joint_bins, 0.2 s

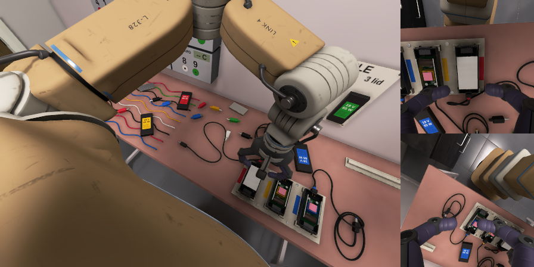R joints 135 36 -112 132 -70 30 55, 290 -236 206, 0 0 -100, -64 77 0, 27, tips 0 -22 130, 0 21 130. L joints 107 -1 -108 102 -67 12 114, 321 46 86, 0 -2 -100, -18 98 -2, 49, tips 0 33 131, 0 -32 131. Torso joints 603. Base. Head 42 54. Camera 71 47 526, 43 39 -81, 67 -74 0

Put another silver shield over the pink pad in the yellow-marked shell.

128 128 128 128 128 128 129 54 128 128 128 128 128 128 128 128 128 129 128 128 129 99 128 128 128 128 128 128 128 127 130 128 128 128
